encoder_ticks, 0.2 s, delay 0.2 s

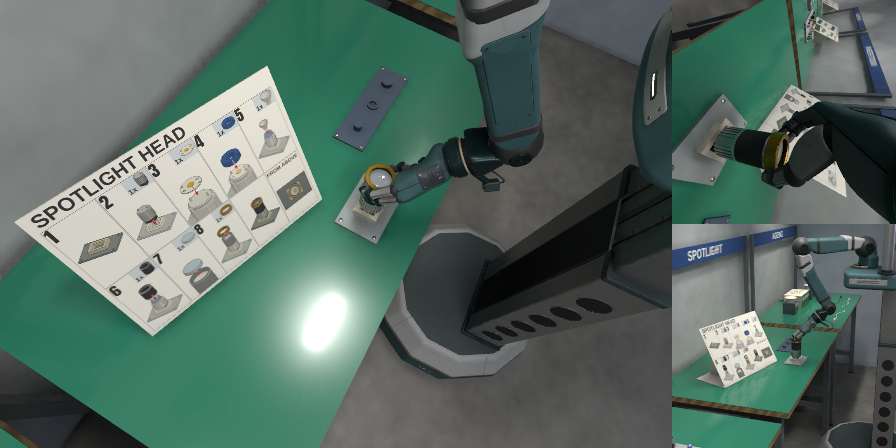R joints -28 82 129 -85 -57, 386 150 133, 63 -23 -74, 35 94 0, 54, tips 14 11 124, 23 80 125, 6 80 125. Torso joints 907. Camera 345 534 757, 11 -39 -92, -89 -45 8
1731,2985,3517,1076,1404,54,14,11,124,23,80,125,6,80,125,907

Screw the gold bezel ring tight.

1765,2876,3524,1318,1706,39,16,22,123,23,74,125,6,76,124,907
